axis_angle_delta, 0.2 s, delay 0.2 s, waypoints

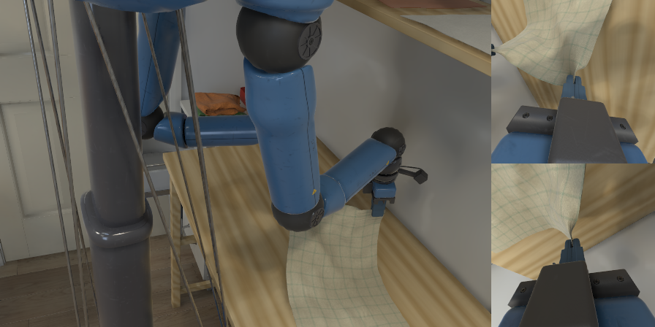R 527 -40 943, 20 10 -97, 42 89 18, 3. L 352 72 936, 33 -12 -94, -81 47 -35, 3. Base. Camera -234 -774 1665, 38 76 -52, 91 -41 7

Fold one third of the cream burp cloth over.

right position: 0.6 -2.6 5.6; rotation: 0.37 -0.41 -0.83 19.6; gripper: 0.6
left position: 4.3 1.7 6.0; rotation: 0.37 -0.62 -0.69 15.5; gripper: 0.6
base: 0.0 0.0 0.0
